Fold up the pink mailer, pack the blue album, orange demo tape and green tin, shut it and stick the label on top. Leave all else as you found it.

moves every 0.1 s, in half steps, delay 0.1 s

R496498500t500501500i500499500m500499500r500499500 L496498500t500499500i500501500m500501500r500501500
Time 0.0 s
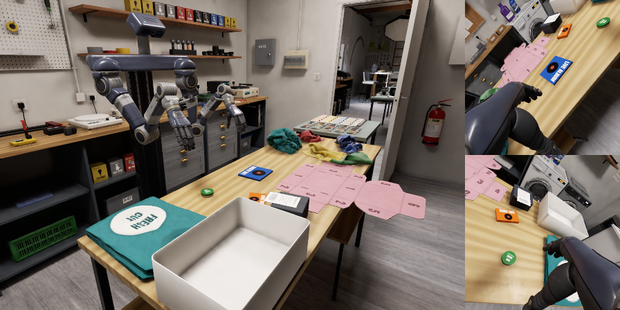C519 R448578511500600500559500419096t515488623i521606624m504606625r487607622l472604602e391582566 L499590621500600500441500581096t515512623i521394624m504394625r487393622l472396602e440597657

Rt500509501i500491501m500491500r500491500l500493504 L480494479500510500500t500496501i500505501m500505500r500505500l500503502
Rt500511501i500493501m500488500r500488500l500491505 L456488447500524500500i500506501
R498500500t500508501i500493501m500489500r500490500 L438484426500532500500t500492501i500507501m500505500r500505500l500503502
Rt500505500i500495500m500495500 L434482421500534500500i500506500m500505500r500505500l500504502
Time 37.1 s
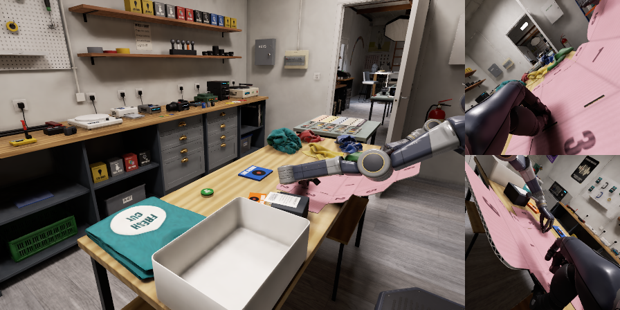C519 R668608519470595499405470497028t516517607i516577608m506544574r490540566l478539559e754602475 L580630520527586544453552429000t515452621i522447626m504451624r488453622l472451610e610577442

R478468522500526494500t499502499
R478468522500526494500
R476470522500526494500t500501499
R476472524498526494500t500501499
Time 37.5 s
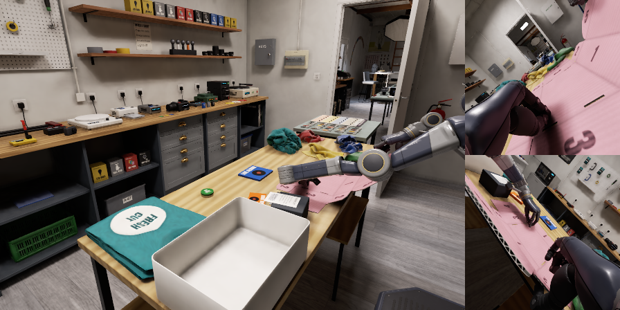C519 R664601524475597504405474516027t515518607i516577608m506544574r490540566l478539559e748607485 L580630520527586544453552429000t515452621i522447626m504451624r488453622l472451610e610577442

R476474526498526496500
R474476526500526496500
R474474526500526496500
R474474526500524496500
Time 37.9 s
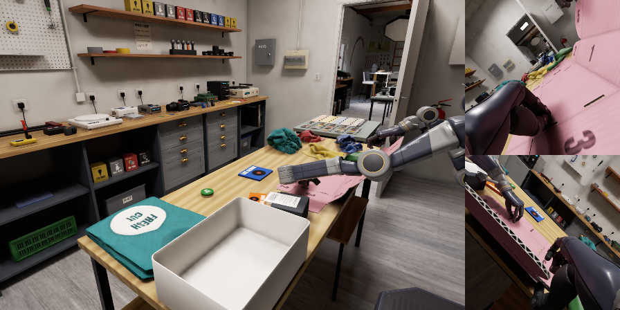C519 R659595529479597508409478535027t516518606i516576608m506544574r490540566l478539559e737611498 L580630520527586544453552429000t515452621i522447626m504451624r488453622l472451610e610577442

R470474528500522498500t500499500
R462472535500522502500
R457472537502520504500
R455472537502518504500
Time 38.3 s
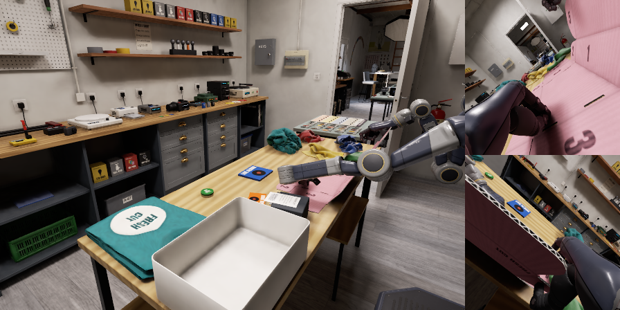C519 R653589536481598511417478550028t516517606i516577608m506544574r490540566l478539559e724610511 L580630520527585544453552429000t515452621i522447626m504451624r488453622l472451610e610577442

R455476537502514504500
R453484538502506504500e468484534
R451488538504502506500e476486530
R449488538504500506500
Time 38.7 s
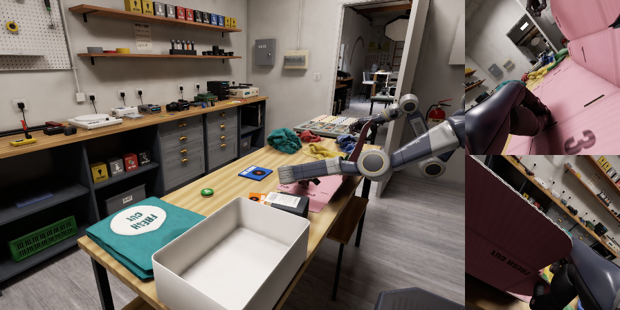C519 R643584544480597515423475558028t516517607i516577608m506544574r490540566l478539559e714607520 L580630520527585544453552429000t515452621i522447626m504451624r488453622l472451610e610577442

R448492536505500508500
R450498536507500510500
R450502536507500510500
R451504538507500510500
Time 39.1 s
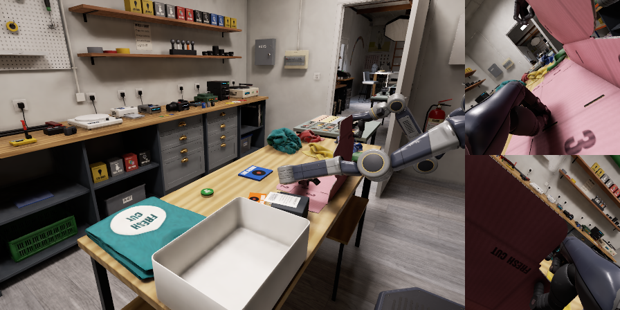C519 R632582552475595519424468557028t516517606i516577608m506544574r490540566l478539559e710605524 L580630520527585544453552429000t515452621i522447626m504451624r488453622l472451610e610577442

R450508536507500512500
R452514534509500511500
R452518534509500511500
R452520534509500511500t500501500
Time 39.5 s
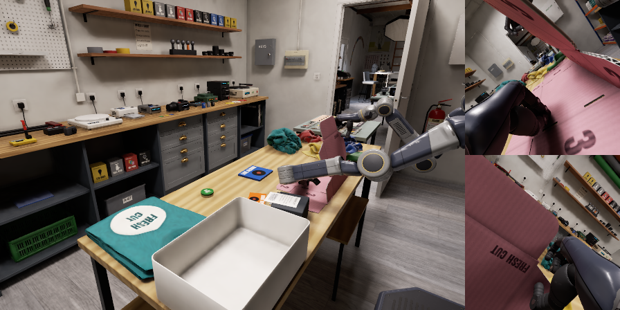C519 R621583561468591524427460555028t516517606i516577608m506544574r490540566l478539559e709604525 L580630520527585544453552429000t515452621i522447626m504451624r488453622l472451610e610577442

R456522533507500512500
R460528529507500512500t501501499
R462532527507500510500
R462532527507500510500
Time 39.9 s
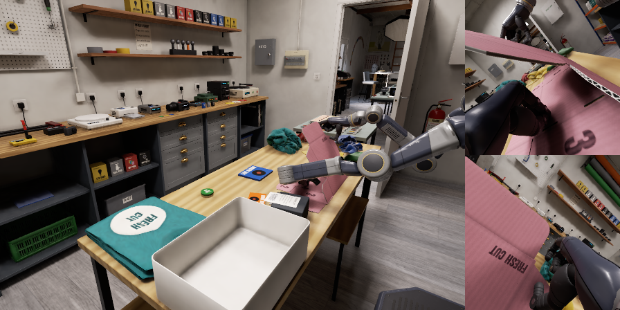C519 R612588568461587530431451552027t516518606i516577608m506544574r490540566l478539559e710604525 L580630520527585544453552429000t515452621i522447626m504451624r488453622l472451610e610577442

R460536529507500512500t500499500
R460544529509500511500
R481524513504500506500
R513484489498500496500t499499500
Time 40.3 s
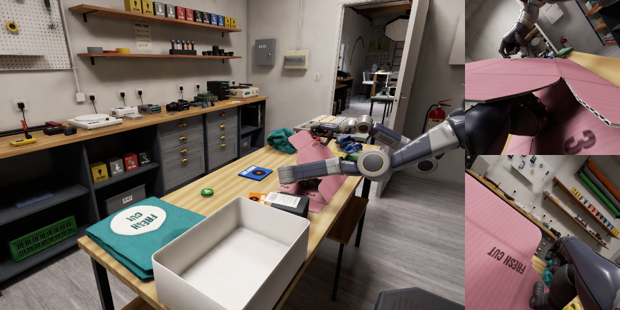C519 R603595574454582534434443549027t517518606i516577608m506544574r490540566l478539559e710605524 L580630520527585544453552429000t515452621i522447626m504451624r488453622l472451610e610577442

R534462475493500490500
R538462473493500490500
R536470473493500490500t500499500
R536472473493500490500
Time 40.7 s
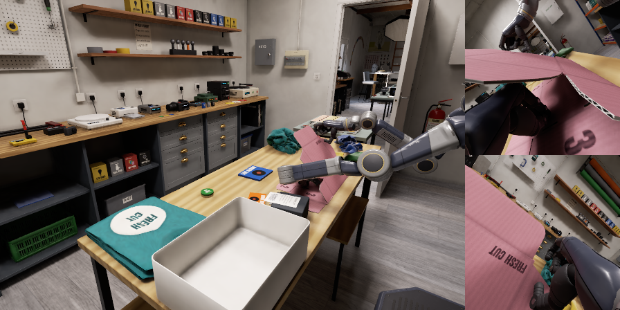C519 R609590570458585532432447551027t516518606i516576608m506544574r490540566l478539559e710605524 L580630520527585544453552429000t515452621i522447626m504451624r488453622l472451610e610577442

R527478480495498492500
hold
R500500500498500498500
hold
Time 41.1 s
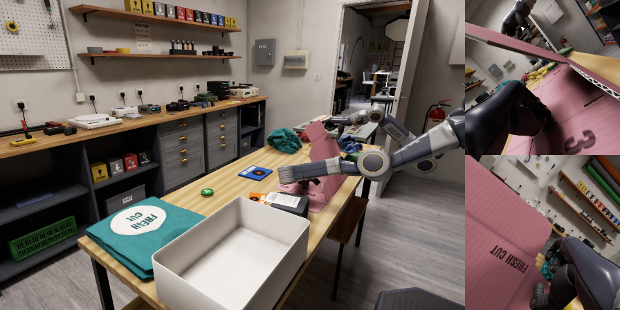C519 R614585566462588529429452552028t516517606i516576608m506544574r490540566l478539559e710604524 L580630520527585544453552429000t515452621i522447626m504451624r488453622l472451610e610577442

hold
R512496493498500496500
R530490478495500492500
R542484469493500490500
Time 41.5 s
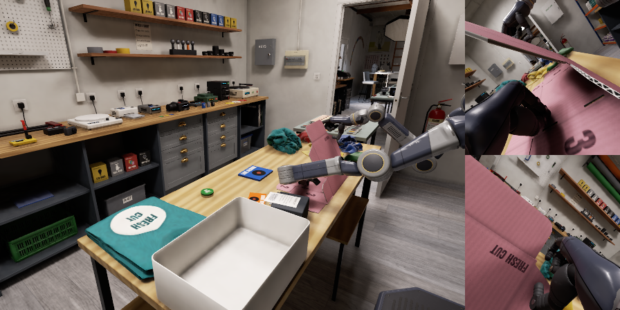C519 R616585565463589527429454553028t516517607i516576608m506544574r490540566l478539559e709604525 L580630520527585544453552429000t515452621i522447626m504451624r488453622l472451610e610577442

R544484467491500489500
R546488469491500489500
R548494466493500488500
R548498466493500488500
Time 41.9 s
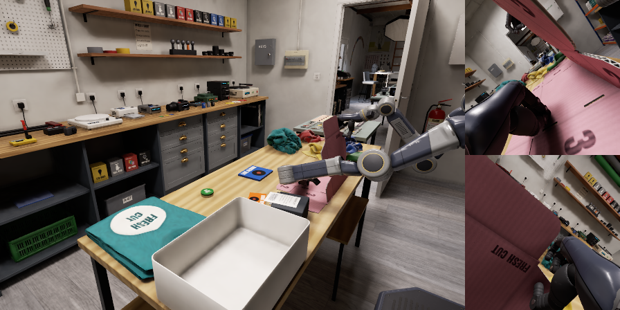C519 R625582558470593522426462555028t516517607i516576608m506544574r490540566l478539559e709604524 L580630520527585544453552429000t515452621i522447626m504451624r488453622l472451610e610577442

R548498466493500490500
R548504464493500490500e512504497
R548510464493500492500
R548512466495500492500
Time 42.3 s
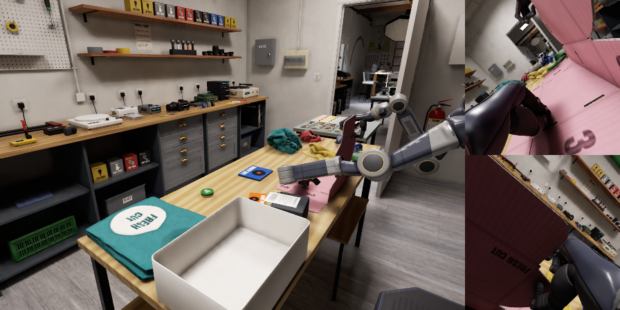C519 R636582549476595518423470557028t516517607i516576608m506544574r490540566l478539559e711605523 L580630520527585544453552429000t515452621i522447626m504451624r488453622l472451610e610577442

R548514466495500492500
R548502476
R550482492
R550470504
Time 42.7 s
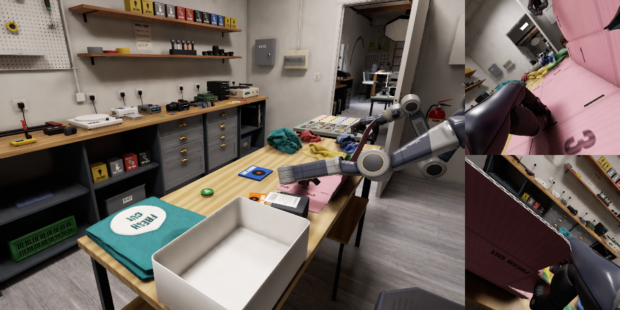C519 R647584542480597515422475558028t516517607i516576608m506544574r490540566l478539559e716608519 L580630520527585544453552429000t515452621i522447626m504451624r488453622l472451610e610577442

R549468506
R536476505
hold
hold
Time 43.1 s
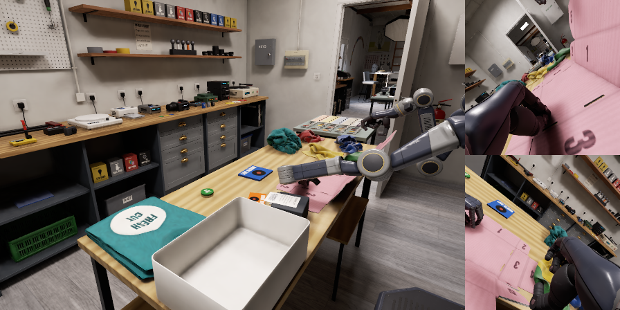C519 R658577542480597515422475558028t516517607i516576608m506544574r490540566l478539559e714606522 L580630520527585544453552429000t515452621i522447626m504451624r488453622l472451610e610577442

hold
hold
hold
R496502500
hold
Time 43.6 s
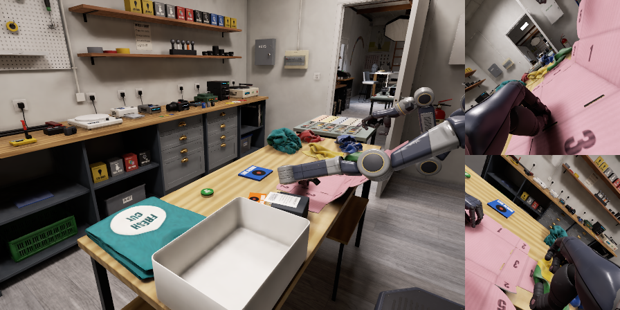C519 R658577543480597515422475558028t516517607i516576608m506544574r490540566l478539559e714606522 L580630520527585544453552429000t515452621i522447626m504451624r488453622l472451610e610577442

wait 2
Rt500500501i500501502m500500501
Rt501495509i500508511m500501513r500500504l501500502
Rt502486516i502519517m499512534r499503528l502496514
Rt500476515i503525513m498542547r496531552l499512540
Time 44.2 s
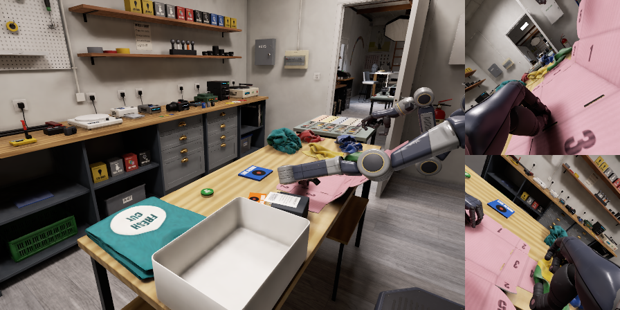C519 R658577542480597515422475558030t516516609i516579612m506543578r490540567l479539560e714606522 L580630520527585544453552429000t515452621i522447626m504451624r488453622l472451610e610577442

Rt498477508i505519505m498554536r496555550l493544546
Rt500485501i504508500m499545516r498563526l491566527
Rt499493499i502502500m500527502r501538505l492554503 Lt500502500i499509497
Rm500513500r501518498l499525494 Lm500500501
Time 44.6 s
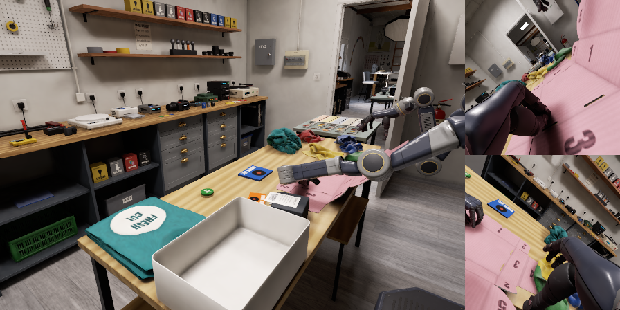C519 R658577542480597515422475558094t516490624i520605624m504594626r486589624l473577610e714606522 L580630520527585544453552429000t515452621i522447626m504451624r488453622l472451610e610577442

Rl501508496 Li499508497
R498500500500498498500t499508502i500496501m500495500r500498499l501495502
R502494496500484496500t499512501i500489500m500488499r500489499l501490504
R503488492500472494500t499513501i500490500m500489500l500490505e488486531 Lm500500501
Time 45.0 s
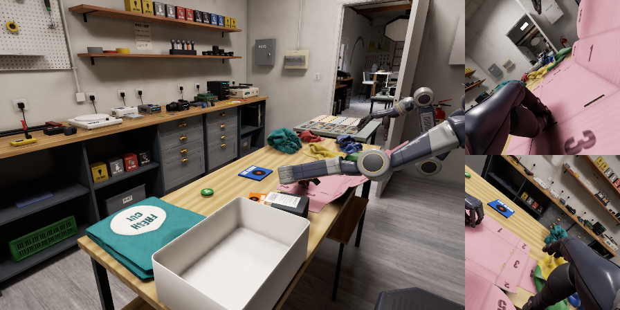C519 R658577542481597515422476558096t516489623i521602625m504605626r487606622l472601604e713606523 L580630520527586544453552429000t515453621i523448626m504451623r488453622l472451610e610577442

R501486492500474494500t500511500i500493499m500488500r500489500l500488502e509478568 Lt501500501i498507497
R501492492500478494500t500511500i500491499m500488500r500487500l500488500e528474578
R506496496498482494500t500512500i500489500m500488500r500487500l500488500e524478560
R504494494498482496500t500511500i500489500m500488500r500488500l500496500e515482543
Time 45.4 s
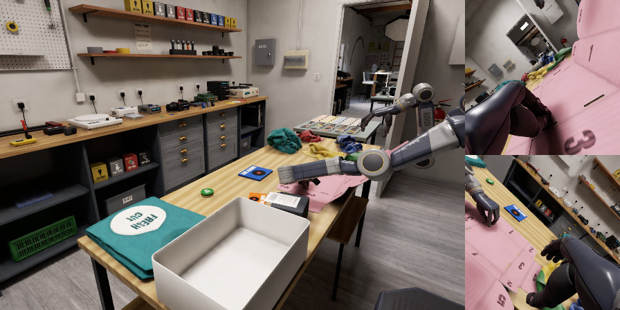C519 R658575540483598511412479542069t515505625i521590625m504589625r487590622l473583609e715602534 L580630520527586544453552429000t515452621i523448626m504451623r488453622l472451610e610577442

R503490492500476494500t500510500i500488500m500488500r500488500l500495500e513476545
R505488490499468492500t500510500i500489500m500493500r500490500l500496500e514470551
R505486488497466492500t500503500i500495500m500495500r500495500e514466551
R505486486497464492500t500503500i500497500m500497500r500497500e516464551
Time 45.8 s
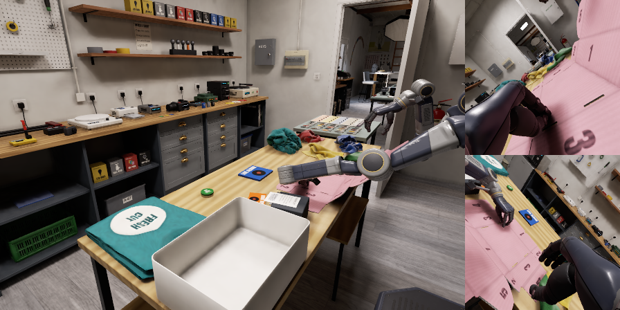C519 R660573538486599508404484525041t515518625i521574625m504574625r487575622l473575609e718596545 L580630520527586544453552429000t515452621i523448626m504451623r488453622l472451610e610577442

R505486486499464490500i500498500m500499500r500499500e520460551
R505484488499464490500t501511498i500493499m500497499e522456549
R505484488497464492500t500503500i500498500m500499500e523456546
R505486486497462492500t499500500i500501500e525456544
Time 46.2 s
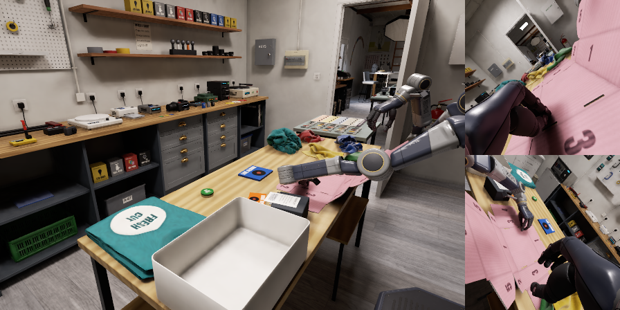C519 R661569535491600504400491498033t515522624i521570625m504572625r487572622l473574609e723587556 L580630520527586544453552429000t515452621i523448626m504451623r488453622l472451610e610576442

R503488486497462492500t499496500e523452538
R503488484497464490500t500498500e521450537
R505488482501466490500e517444537
R505488482503466492500e515440535
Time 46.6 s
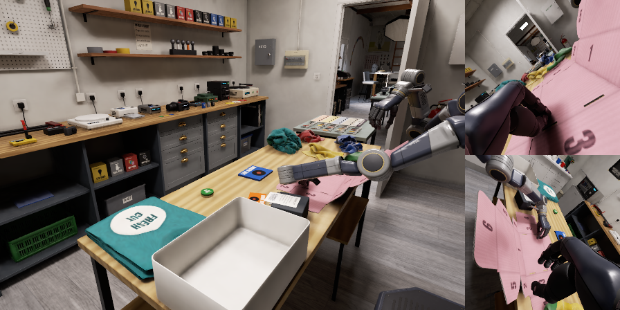C519 R663566532497600501405498470033t515522624i521571625m504571625r487572622l473574609e728577565 L580630520527586544453552429000t515452621i523448626m504451623r488453622l472451610e610577442

R503490480505464492500e510436533
R502492476509466491500e504430530
R504492474511466491500e494430525
R504494474511466491500e479446516
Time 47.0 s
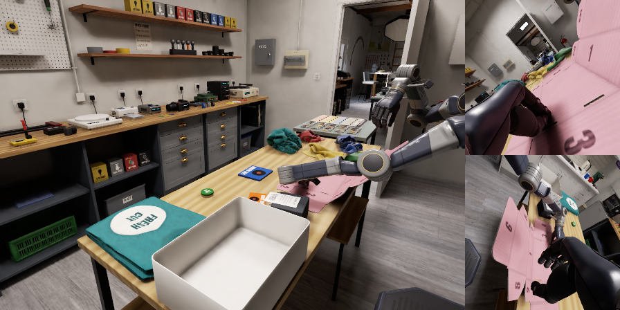C519 R664564527503600506416506446034t515522624i521571625m504571625r487572622l473574609e730562572 L580630520527586544453552429000t515452621i523448626m504451623r488453622l472451610e610577442

R502494474511466491500e475446512
R502494474511466491500e471444508
R504494474511466491500e466452504
R504494472511466491500e462454501
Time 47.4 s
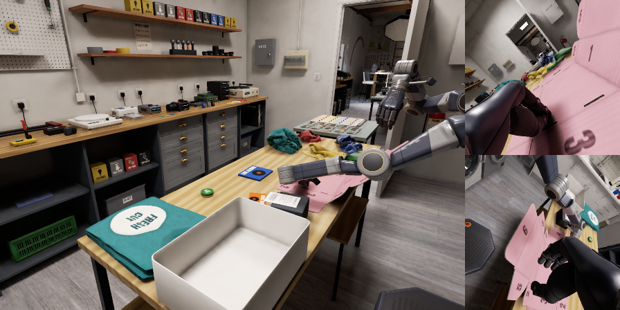C519 R665562522507598517433517427034t515522624i521571625m504571625r487572622l473574609e725549576 L580630520527586544453552429000t515452621i523448626m504451623r488453622l472451610e610577442

R504494472513466491500e464448501
R504494474513468491500e462452497
R502494474511468491500e459460493
R502496474511466491500e467448492
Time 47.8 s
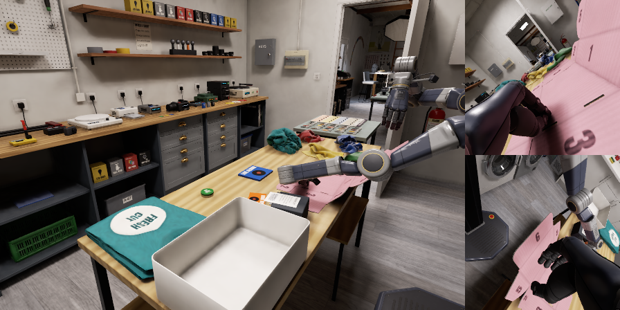C519 R667561516509596528456529415033t515522624i521571625m504571625r487572622l473574609e716539576 L580630520527586544453552429000t515452621i523448626m504451623r488453622l472451610e610577442

R504498474511466491500e465452489
R504498474511466491500e463454485
R504500474512466495500e469450482
R504502474512466497500e467464482
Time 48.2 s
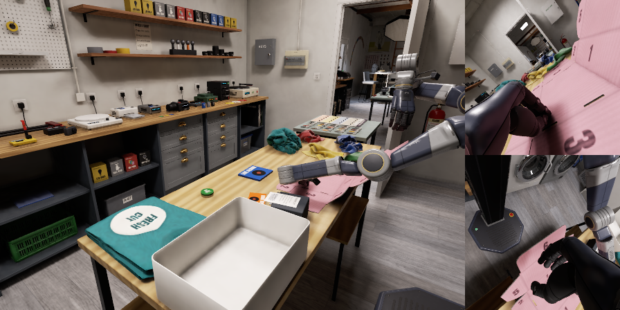C519 R667560511506592539481539410033t515522624i521571625m504571625r487572622l473574609e708528573 L580630520527586544453552429000t515452621i523448626m504451623r488453622l472451610e610577442

R504506474510466499500e465484485
R504508476508464503500e464492481
R504510476508464505500e467496482 Li498508497m500501501
R502512476508464505500e464496479
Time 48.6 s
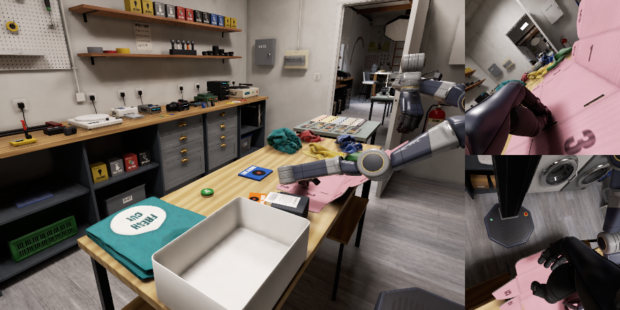C519 R668561505495588546505547412033t515522624i521571625m504571625r487572622l473574609e700522569 L580630520527586544453552429000t515452621i523448626m504451623r488453622l472451610e610577442

R502514476510464503500e464496481
R504514476510464503500e466494480
R502512478508466503500
R502512478508466503500
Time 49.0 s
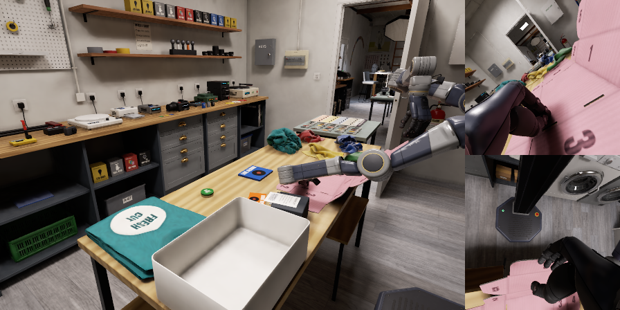C519 R668563500479584549527554420033t515522624i521571625m504571625r487572622l473574609e692521564 L580630520527585544453552429000t515452621i522448626m504451623r488453622l472451610e610577442

R504514478508464505500
R502514478508464505500
R502514478508464503500
R502514478510464503500
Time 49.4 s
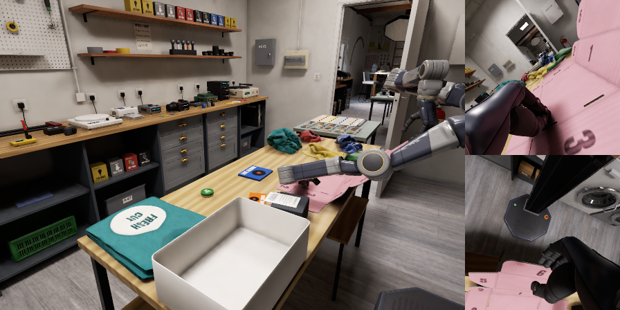C519 R668566494463580547545560434033t515522624i521571625m504571625r487572622l473574609e685521559 L580630520527585544453552429000t515452621i522448626m504451623r488453622l472451610e610577442

R504514478510464503500e472492472
R503512480508466505500e478490476
R501508486504478504500
hold
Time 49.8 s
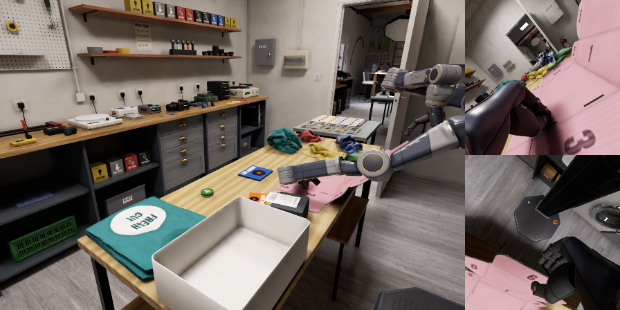C519 R668569489448575541558566453033t515522624i521571625m504571625r487572622l473574609e679520553 L580630520527585544453552429000t515452621i522448626m504451623r488453622l472451610e610577442

R500500502500498500500
R500500502
hold
R490510507
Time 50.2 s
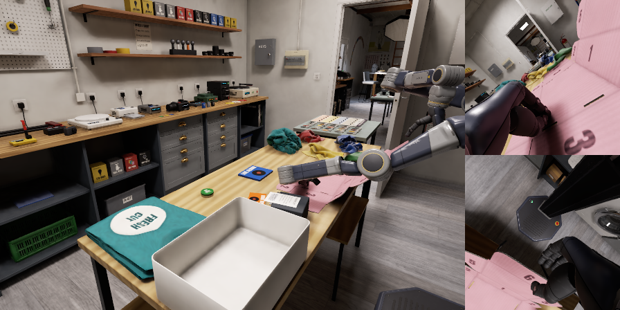C519 R668569488446574539560567456033t515522624i521571625m504571625r487572622l473574609e678520552 L580630520527585544453552429000t515452621i522448626m504451623r488453622l472451610e610577442

R483522513
R479526516
R477526516500500500500
R477528518
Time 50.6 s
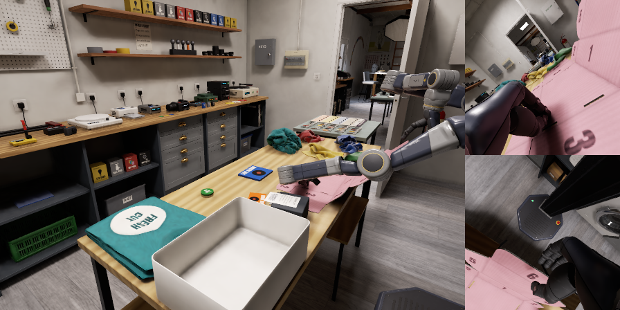C519 R666573490446574539560567456033t515522624i521571625m504571625r487572622l473574609e679523554 L580630520527585544453552429000t515452621i522448626m504451623r488453622l472451610e610577442

R479528518
R485518511
hold
hold
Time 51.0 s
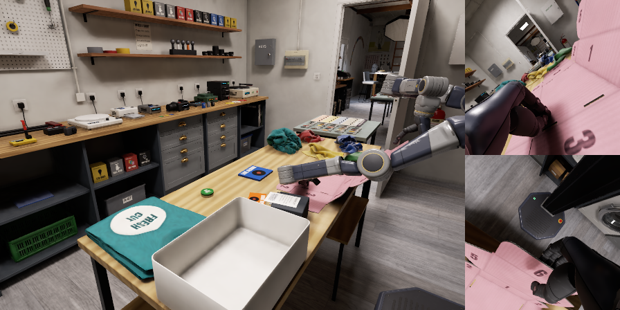C519 R661578493446574540560567456033t515522624i521571625m504571625r487572622l473574609e681526557 L580630520527585544453552429000t515452621i522448626m504451623r488453622l472451610e610577442

Rt500502500i500498500m500497500r500498500l500498500
Rt500505500i500495500m500495500r500495500l500495500
Rm500495500r500495500
Rt500504500i500495500m500495500r500495500l500495500
Rt500504500i500495500m500495500r500495500l500495500
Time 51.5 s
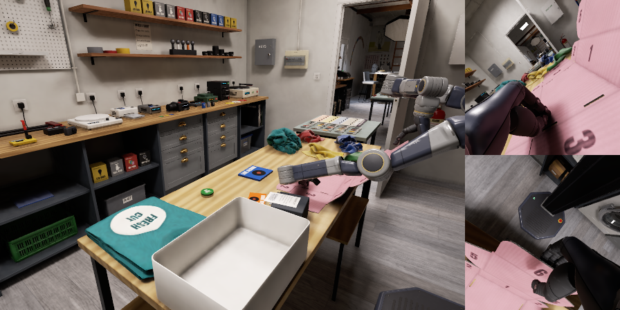C519 R661578493446574539560567456026t515526624i521567625m504567625r487568622l472570609e681526557 L580630520527585544453552429000t515452621i522448626m504451623r488453622l472451610e610577442

Ri500495500m500495500r500495500l500495500
Rt500504500i500495500m500495500r500495500l500495500
Rt500504500i500495500m500495500r500495500l500495500
Rt500504500i500495500m500495500r500495500l500495500
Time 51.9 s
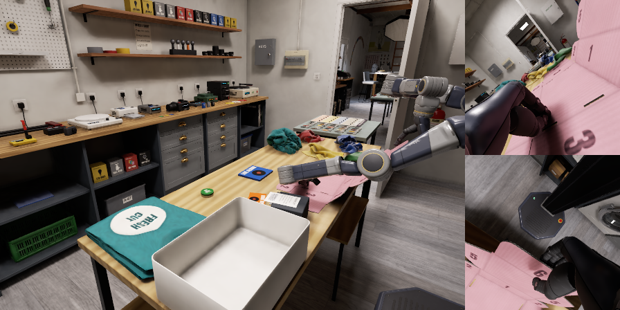C519 R661578493446574539560567456016t515530624i521561625m504561625r487562622l472564609e681526557 L580630520527585544453552429000t515452621i522448626m504451623r488453622l472451610e610577442

Rt500504500i500495500m500495500r500495500l500495500
Rt500504500i500494500m500494500r500495500l500495500
Rt500504500i500494500m500494500r500495500l500495500
Rt500504500r500495500l500495500
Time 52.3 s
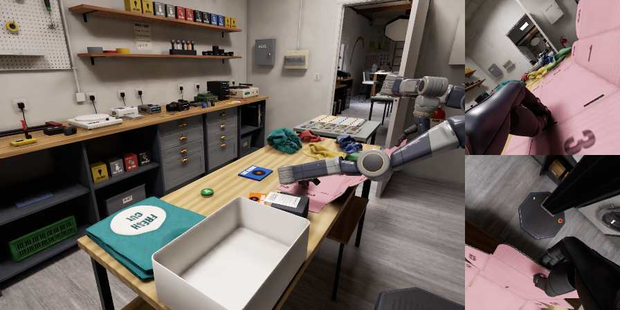C519 R661578493446574539560567456005t515535624i521555626m504555626r487556622l472558609e681526557 L580630520527585544453552429000t515452621i522448626m504451623r488453622l472451610e610577442

Rt500505500
Rt500506498i500496498m500498498r500494500l501494500
Rt501514494i500492496m500496497r500495499
Rt502521491i499489495m500494497r501496498
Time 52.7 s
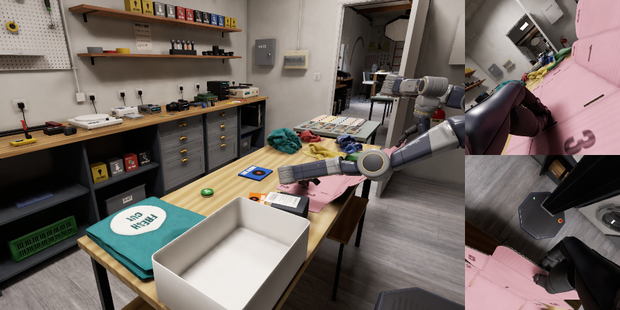C519 R661578493446574539560567456000t515537625i521552626m504552626r487552622l472552609e681526557 L580630520527585544453552429000t515452621i522448626m504451623r488453622l472451610e610577442

Rt502522491r501495498
Rr501496498
Rm501496498r501497498
Rr501496498
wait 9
R500500500
Ri500492497l500498499
hold
hold
L503494490
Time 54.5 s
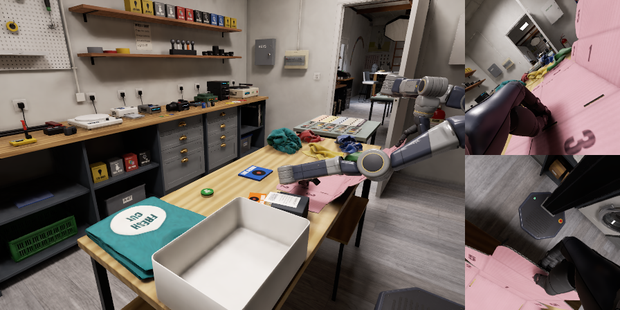C519 R661578493446574539560567456000t515537624i520550625m504550625r487550622l472549610e681526557 L580630520527585544453552429000t515452621i522448626m504451623r488453622l472451610e610577442

L501460482
L492432469t502498500i498505498r500496500l501496500
L482420447t502496499i499505498
R500492502498500498500 L479422429t502494499
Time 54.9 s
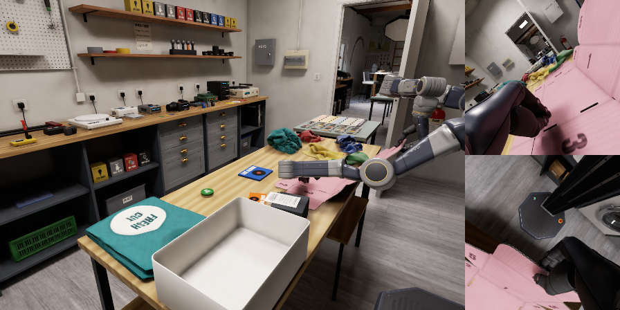C519 R661578494446575539560567456000t515537624i521550625m504550625r487550622l472549609e681526556 L578623517527587542453550427000t514455622i522450626m504451625r488452622l472450610e610581434

R485480513493500492500 L475426428t502493498i499506497m500501499
R473472520489502487500e524502522 L473428430e479476459
R470470524489502485500e523490518 L471428430t502496498i499505498
R468470524489500485500e523480516 L475428428t502500500i499503499m501500500
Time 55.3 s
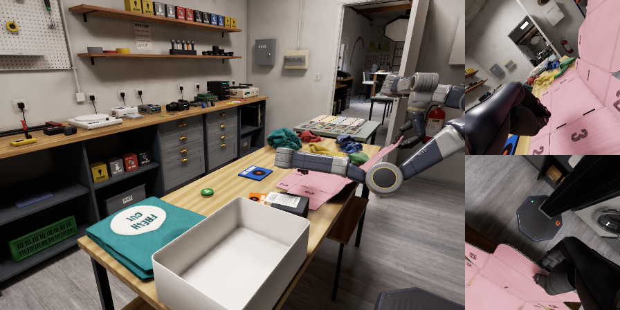C519 R658574496451579536564561453000t515538624i521550625m504550625r487550622l472549609e683526559 L572606501527587542453550427000t514455623i521450626m504451625r488449622l473447610e607580423

R468474524489500485500e517486511 L481430425498498500500t501501500i500502499m500499500
R468476524489500487500e513488507 L492438418496492500500t501501500i500501499
R470476524491500487500e510480503 L507450409492480501500
R468476526491500487500e506480500 L521460404488472501500t500501500m500499501
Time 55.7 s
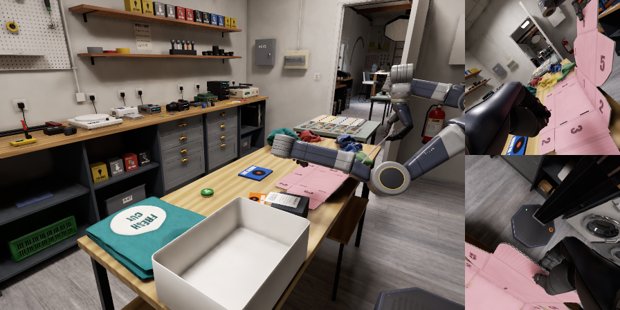C519 R650569501460587529570549449000t515538624i521550625m504550625r487550622l472549609e687523561 L567591485525587542455549425000t514456623i522449626m504451625r488449622l473447610e605577413

R466478527489500487500m500497498r501496498l502499500e502486498 L527464404486472501500i500501500
R466482527489502485500e498484494 L527466404486472501500t500501500
R466482527489502487500e491484489 L525466406486470501500i501500500
R475484514493500490500e487492487 L525466406486470501500e537502429
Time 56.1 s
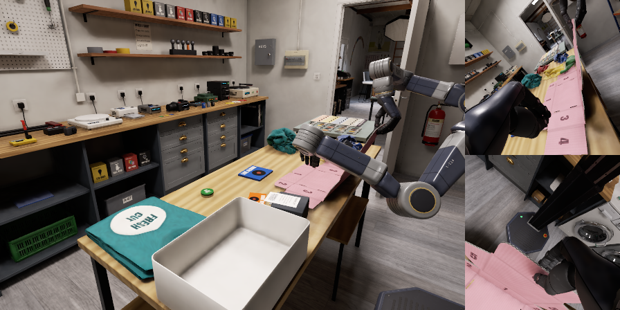C519 R643564507471593521575536445000t515538624i521551625m504551625r488550622l472549610e688519560 L571583463515591538472541413000t513457622i522449626m504450626r488449622l473447610e614584397

R493490486498502496500e485496485 L525466404488472501500e538486415
R506492468 L527464404488472501500e542476413
R511492463500504502500 L527464404486472503500e544472421
R513494463i499489496m500497499l499500499 L527466406486472503500e548466422
